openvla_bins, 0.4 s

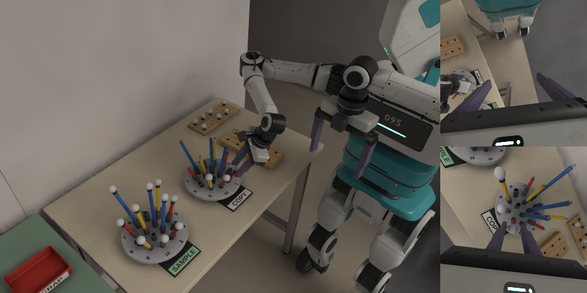R 60 78 1245, -40 58 71, -19 -81 55, 39. L 307 35 928, 0 76 65, 66 49 -57, 128. Base. Camera 988, 0 -76 -65

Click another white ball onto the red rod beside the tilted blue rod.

134 120 118 128 128 128 84 128 128 128 128 128 128 255 128 128 128
